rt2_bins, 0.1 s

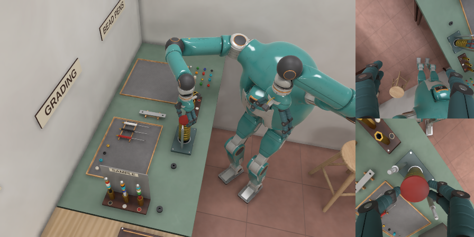R 489 -152 166, 0 0 -100, 2 100 0, 53, tips 0 -36 146, 12 34 147, -12 34 146. L 431 218 444, 0 0 -100, 0 -100 0, 126, tips 0 75 145, 12 -74 147, -12 -74 147. Base. Camera 1127 515 1222, -44 -49 -75, -76 65 2

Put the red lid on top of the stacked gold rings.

0 128 128 128 128 128 128 139 128 127 128 128 129 128 128 129 128 128 128 128 128 128 128 0 128 128 128 128 128 128 128 128 128 128 128 128
